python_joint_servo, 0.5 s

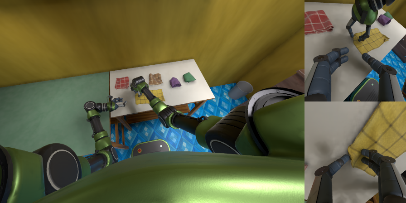R joints -24 26 64 10 -55 161, 620 28 20, -4 -6 -100, -78 -63 7, 28, tips 0 -23 146, 12 22 147, -12 22 147. L joints 19 0 94 74 -109 32, 517 151 107, 53 -63 -56, -64 -74 23, 32, tips 0 25 146, 12 -24 146, -12 -24 147. Torso joints 647. Base. Head -11 63. Camera 96 -11 853, 44 -9 -89, -19 -98 0
right.servo_j([-0.415, 0.447, 1.120, 0.171, -0.958, 2.817])
right.gripper.move(0.028)
right.move_thumb(0.000, -0.023, 0.146)
right.move_index(0.012, 0.022, 0.147)
right.move_middle(-0.012, 0.022, 0.147)
left.servo_j([0.329, 0.000, 1.632, 1.284, -1.906, 0.554])
left.gripper.move(0.032)
left.move_thumb(0.000, 0.025, 0.146)
left.move_index(0.012, -0.024, 0.146)
left.move_middle(-0.012, -0.024, 0.147)
torso.move(0.647)
base.move(0.000, 0.000, 0.000)
head.move(-0.192, 1.098)

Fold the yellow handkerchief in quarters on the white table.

right.servo_j([-0.425, 0.508, 1.032, 0.144, -0.993, 2.831])
right.gripper.move(0.007)
right.move_thumb(0.000, -0.012, 0.146)
right.move_index(0.012, 0.011, 0.147)
right.move_middle(-0.012, 0.010, 0.147)
left.move_thumb(0.000, 0.026, 0.146)
head.move(-0.193, 1.098)
